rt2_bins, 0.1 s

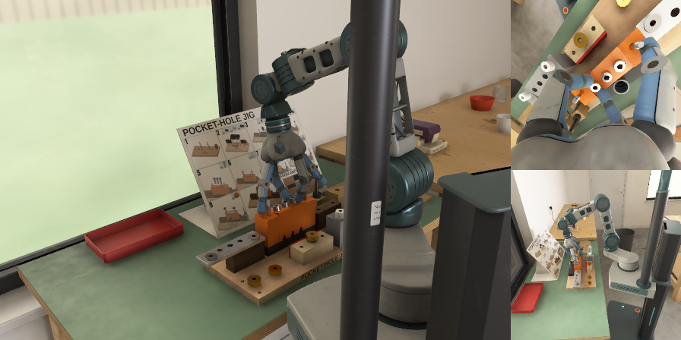R 443 61 112, -24 -10 -97, 89 38 -25, 17, tips 0 -19 157, 98 0 155, 0 17 157, -109 0 150. Base. Camera -545 454 609, 89 -27 -37, -31 -95 -4

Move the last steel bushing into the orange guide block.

0 130 128 134 128 128 128 207 128 124 128 135 128 125 128 133 128 125 128 125 128 128 128
